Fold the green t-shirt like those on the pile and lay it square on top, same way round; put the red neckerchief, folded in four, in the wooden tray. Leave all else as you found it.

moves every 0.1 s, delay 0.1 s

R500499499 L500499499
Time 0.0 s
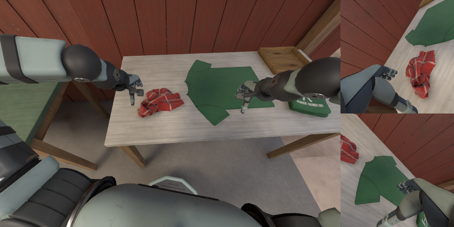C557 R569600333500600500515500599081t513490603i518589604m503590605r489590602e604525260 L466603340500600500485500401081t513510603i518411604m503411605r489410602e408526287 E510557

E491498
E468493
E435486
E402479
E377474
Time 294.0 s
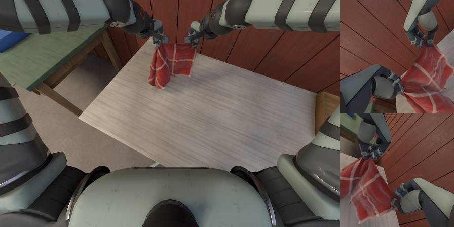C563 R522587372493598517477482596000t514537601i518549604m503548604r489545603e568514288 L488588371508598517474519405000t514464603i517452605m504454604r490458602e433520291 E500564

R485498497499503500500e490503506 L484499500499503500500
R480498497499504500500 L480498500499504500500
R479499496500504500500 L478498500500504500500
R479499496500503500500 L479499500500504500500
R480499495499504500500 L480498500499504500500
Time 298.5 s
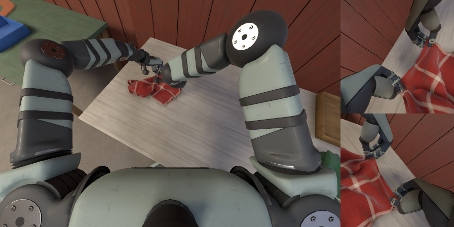C563 R511638361496600505537497593000t514537601i518549604m503548604r489545603e538540308 L483639380508600497423504436000t514464603i517452606m504454604r490458602e431556311 E500564

R509510509 L509510509
R509509509 L509509508
R508508509 L508508508500500501500
R508507509499500501500 L508507509
R507506508 L507506508499500501500
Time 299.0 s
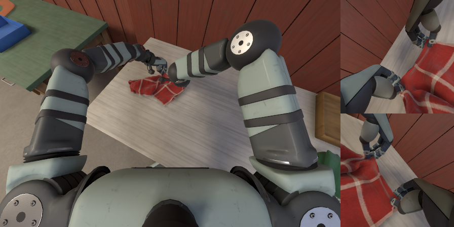C563 R515644367496600504537497593000t514537601i518549604m503548604r489545603e541545311 L488645386507600497423504436000t514464603i517452606m504454604r490458602e439564314 E500564

R507505507 L506505506
R504503503 L503503503
L501500500
hold
hold
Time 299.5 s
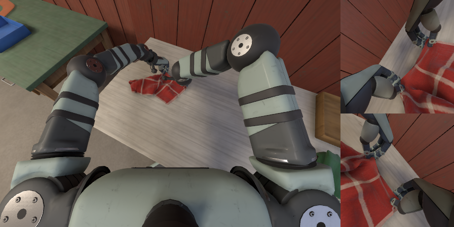C563 R517646369495600504537498593000t514537601i518549604m503548604r489545603e542548312 L490647389507600496423502436000t514464603i517452606m504454604r490458602e444569315 E500564

hold
hold
R501500501t500506498i499493498r500501500 L501500500t500490496m500503499
R502500502t499500500i499497499m501500500r500503500 L503500500t499496499i500505498m500501500r500497500
R502500502t498489502i500505500m500506501r501507499 L504500500t499507501i500498500m499495501r500493500
R502500502t498490503i500503501m500504502r500507500 L504500501i500499500m499497501
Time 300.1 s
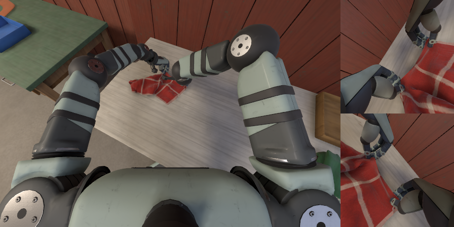C563 R518646370495600504537498593000t514537602i517549605m503548604r489546603e543548312 L490647389507600496423503436000t514464603i517452606m504454605r490457602e445570315 E500564

R502500502t499487502i500507501m500507501r500508500 L504500500t499511501i500495500m500494500r500492500
R501500502t500494502i500503501m500502501r500504500 L503499500t499505501i500498500m500499500r500497500
R501500502t500494500i500505500m500505500r500506500 L503499501t499505501i500496500m500496500r500495500
R501499502t500493500i500507500m500507500r500507500 L503498501t500506500i500494500m500494500r500493500
R502493501500498501500t500490500i500510500m500510500r500510500 L502491499499498501500t500509500i500491500m500491500r500491500
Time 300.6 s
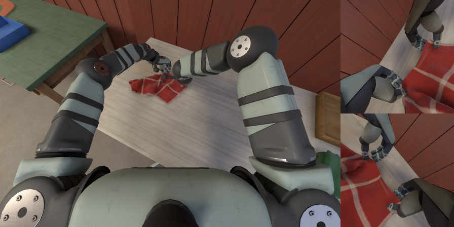C563 R518646372495600504537498593020t513523605i517556605m503556606r489556602e543549312 L492647391507600496423502436013t512474605i518448605m503448605r490448602e449573315 E500564

R502487500499495501500t500491500i500509500m500509500r500509500 L501483498499496501500t500511500i500489500m500489500r500490500
R502482498499493501500 L500478497500496501500t500510500i500490500m500490500r500490500
R502481498500493501500e515488497 L499479496500495501500
R503483498500492501500 L498483496500493501500m500497500
R503487498500491501500 L498488495499491501500
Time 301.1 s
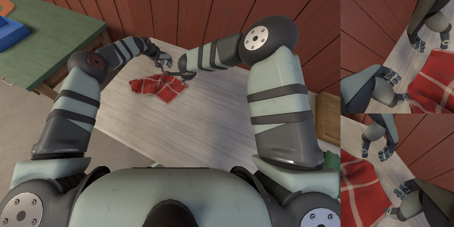C563 R519640372493600502529500596039t512514604i517566605m503566606r489566602e548543311 L492639391505600495427501431038t512486605i518435605m503435605r490435602e447565315 E500564

R504489498500490500500 L498489493499490500500
R504490497500489500500 L497489491500489500500
R504490497500489500500 L496489488501489500500e488485496
R506490496500488500500 L496490486500488500500e488487496
R506491495500488500500 L496491485500488500500e490488496
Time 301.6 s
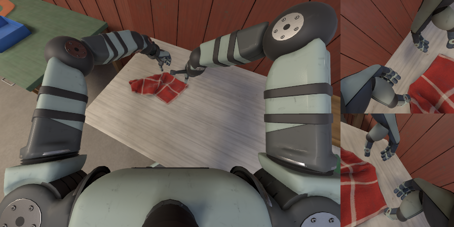C563 R521634371493600501510500600040t512513604i517566605m503566606r489566602e556537309 L491633387506600496442500419040t512487605i518434605m503434605r490434602e442555313 E500564

R506491496500488500500 L495492483500488500500
R506492496500487500500 L495493481500487500500
R506493495500487501500 L496493481500487500500
R506494495500487501500 L496495481500486500500
R506495496500486500500 L496497480500486500500
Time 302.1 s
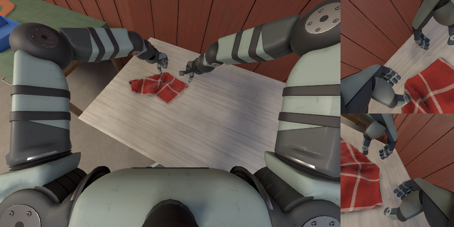C563 R524630370493600499486500599040t512513604i517566605m503566606r489566602e565534306 L489629378507600498463500407040t512487605i518434605m503434605r490434602e436546309 E500564

R505496496500486500500 L497497481500486500500
R504497496500486500500 L498498482500486500500
R502498497500486500500 L500499482500487501500
R502499498500487500500 L501500482499487501500
R502499497500487500500 L501500482499486500500
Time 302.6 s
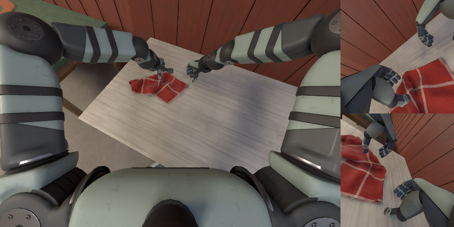C563 R527628368493600497460500592040t512513604i517566605m503566606r489566602e572533304 L488628369507600500489500401040t512487605i518434605m503434605r490434602e437541307 E500564

R501499497500487501500 L502500482500486500500
R500500497501487501500 L502500482500487500500
R501500497501487500500 L503500482500487500500
R500500497500488500500 L504501482500488500500
R499500497500488500500 L504501482500488500500
